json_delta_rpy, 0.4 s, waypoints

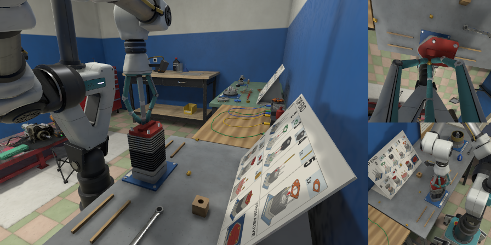R 268 14 184, 0 0 -100, -35 -94 0, 9, tips 0 -11 199, 9 6 198, -9 6 199. Camera 611 -451 392, -37 86 -36, 92 39 -2

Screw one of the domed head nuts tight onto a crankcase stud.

{"arm": {"position": {"x": 0.3, "y": 0.5, "z": 1.0}, "rotation": {"roll": 0.1, "pitch": 0.2, "yaw": -1.7}, "grip": 0.00, "thumb": {"thumb_x": 0.0, "thumb_y": 6.9, "thumb_z": -2.3}, "index": {"index_x": -9.0, "index_y": -6.0, "index_z": -4.0}, "middle": {"middle_x": 10.0, "middle_y": -7.0, "middle_z": -5.0}}}
